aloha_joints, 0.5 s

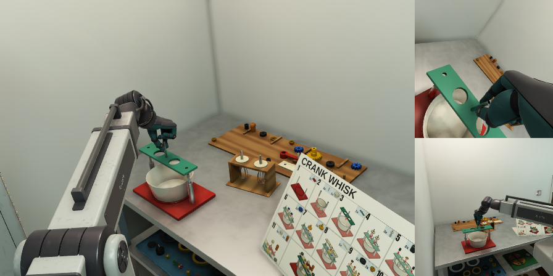R joints -55 97 63 -21 -66 33, 454 499 1057, 2 -3 -100, 91 42 0, 0, tips 17 44 122, 16 62 122, 7 33 71, -8 29 64, -17 31 56. Torso joints 696. Base. Camera 12 -619 1701, 42 78 -47, 84 -53 -11
[-0.963, 1.686, 0.063, -0.364, -1.145, 0.574, 0.00, 0.017, 0.044, 0.122, 0.016, 0.062, 0.122, 0.007, 0.033, 0.071, -0.008, 0.029, 0.064, -0.017, 0.031, 0.056, 0.696, 0.000, 0.000, 0.000]

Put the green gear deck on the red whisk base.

[-0.962, 1.681, 0.062, -0.365, -1.139, 0.576, 0.00, 0.017, 0.057, 0.116, 0.017, 0.051, 0.120, 0.007, 0.033, 0.070, -0.008, 0.029, 0.063, -0.016, 0.030, 0.057, 0.696, 0.000, 0.000, 0.000]
